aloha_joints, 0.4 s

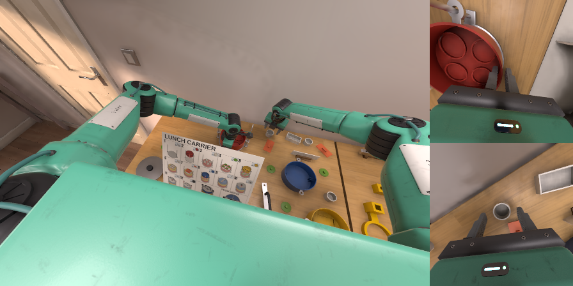R joints 78 23 -110 66 -104 58 -106, 726 -183 56, 19 -8 -98, -38 -93 0, 66. L joints 74 19 -109 88 73 -66 -22, 548 44 42, 0 0 -100, -99 13 0, 17. Torso joints 841. Base. Camera 125 17 738, 52 13 -84, 25 -97 0
[1.286, 0.335, -1.897, 1.541, 1.282, -1.157, -0.387, 0.15, 1.355, 0.396, -1.923, 1.149, -1.812, 1.019, -1.848, 0.60, 0.841, 0.000, 0.000, 0.000]

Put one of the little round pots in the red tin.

[1.302, 0.344, -1.888, 1.564, 1.288, -1.172, -0.379, 0.15, 1.308, 0.372, -1.928, 1.088, -1.823, 0.980, -1.863, 0.60, 0.841, 0.000, 0.000, 0.000]
